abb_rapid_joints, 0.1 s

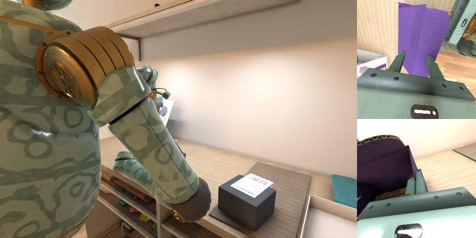R joints 34 23 -81 110 -22 -104 124, 469 -71 96, 99 -7 -13, -8 -100 -5, 2. L joints 101 17 -93 99 121 -105 21, 472 27 198, 6 0 -100, -100 6 -6, 55. Torso joints 285. Base. Camera -89 -534 394, 78 58 -21, 59 -80 -1
T_ROB_R: MoveAbsJ [34.2,23.4,-81.4,110.4,-22.4,-103.7,124.2], vmax, fine, tool0;
T_ROB_R: g_MoveTo 2.1;
T_ROB_L: MoveAbsJ [100.6,17.4,-92.7,98.5,120.6,-105.3,21.3], vmax, fine, tool0;
T_ROB_L: g_MoveTo 55.4;
Set_torso [284.5];
Set_base [0.0,0.0,0.0];

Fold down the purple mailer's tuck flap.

T_ROB_R: MoveAbsJ [34.2,23.2,-81.2,110.7,-21.5,-104.0,123.1], vmax, fine, tool0;
T_ROB_R: g_MoveTo 0.0;
T_ROB_L: MoveAbsJ [98.0,17.1,-93.7,100.1,114.6,-102.8,22.9], vmax, fine, tool0;
T_ROB_L: g_MoveTo 55.5;
